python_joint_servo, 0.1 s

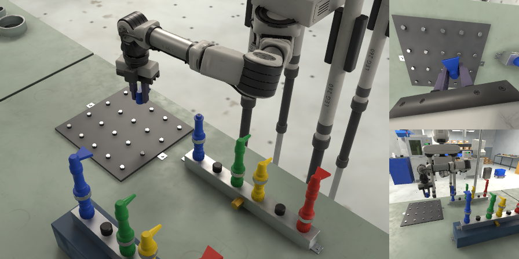R joints -34 110 81 119 68 89 -104, 597 -197 123, 1 1 -100, -31 95 1, 24. Torso joints 594. Base. Camera 1262 645 966, -54 -51 -67, -69 73 0
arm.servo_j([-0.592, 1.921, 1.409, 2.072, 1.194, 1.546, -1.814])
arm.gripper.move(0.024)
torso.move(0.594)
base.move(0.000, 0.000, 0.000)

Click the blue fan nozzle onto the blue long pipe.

arm.servo_j([-0.704, 1.919, 1.302, 2.085, 1.142, 1.631, -1.695])
arm.gripper.move(0.000)
